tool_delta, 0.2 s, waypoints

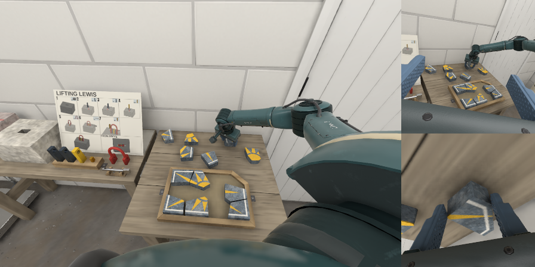R 147 581 586, 24 93 29, -78 0 63, 59. L -391 152 43, 59 9 80, 80 -4 -59, 110. Base. Head -32 42. Camera 1375, 0 67 74, 100 0 0

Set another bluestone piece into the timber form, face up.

R496496467503499509490 L500500500 B500500500 E501500
